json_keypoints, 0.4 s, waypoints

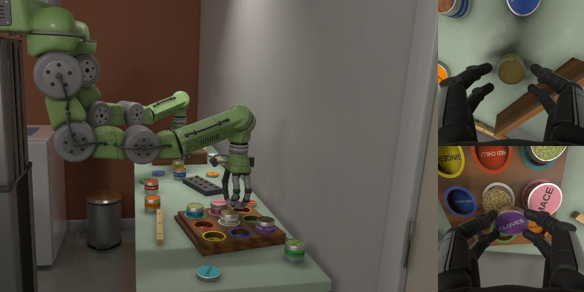R 578 -118 92, -1 0 -100, -12 99 0, 39, tips 19 -28 146, 18 28 146, -18 27 146, -18 -27 146. L 486 552 72, -1 0 -100, -71 71 0, 58, tips 19 37 146, 18 -37 146, -18 -37 146, -18 37 146. Base. Camera 244 -1271 515, 23 95 -21, 97 -22 4
{"right": {"points": [579.4, -118.5, 211.7, 581.8, -147.9, 91.7, 574.9, -88.8, 91.8], "thumb": [18.5, -27.6, 146.3], "index": [18.4, 27.8, 146.0], "middle": [-18.4, 27.5, 146.4], "ring": [-18.4, -27.4, 146.3]}, "left": {"points": [486.2, 552.3, 192.1, 458.1, 579.6, 72.3, 513.0, 524.7, 72.0], "thumb": [18.9, 36.9, 146.3], "index": [18.4, -36.8, 146.4], "middle": [-18.4, -36.5, 146.4], "ring": [-18.4, 37.0, 146.2]}, "base": [0.0, 0.0, 0.000]}

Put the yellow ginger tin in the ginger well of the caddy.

{"right": {"points": [632.3, -196.8, 211.7, 634.9, -219.5, 91.8, 629.6, -175.0, 91.6], "thumb": [18.0, -18.9, 144.3], "index": [18.4, 15.1, 143.0], "middle": [-18.4, 14.4, 143.0], "ring": [-18.4, -14.6, 143.0]}, "left": {"points": [486.2, 553.1, 192.5, 458.3, 580.6, 72.6, 513.0, 525.4, 72.4], "thumb": [18.9, 37.1, 146.3], "index": [18.4, -37.1, 146.4], "middle": [-18.4, -36.8, 146.5], "ring": [-18.4, 37.8, 146.2]}, "base": [0.0, -0.2, 0.000]}
